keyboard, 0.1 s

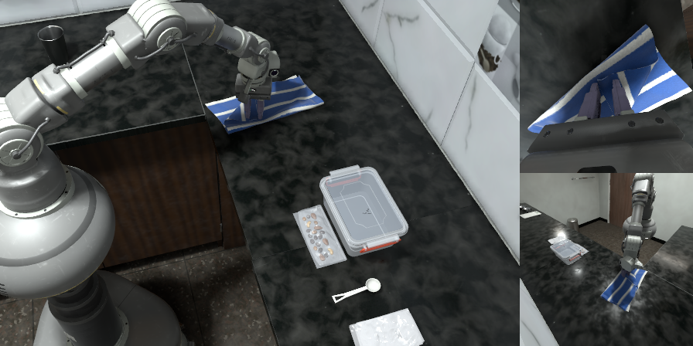R -2 1067 1104, 2 100 0, -99 2 10, 25. Camera 1082, 1 77 64, 100 -1 0

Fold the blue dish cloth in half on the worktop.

> a1 x7
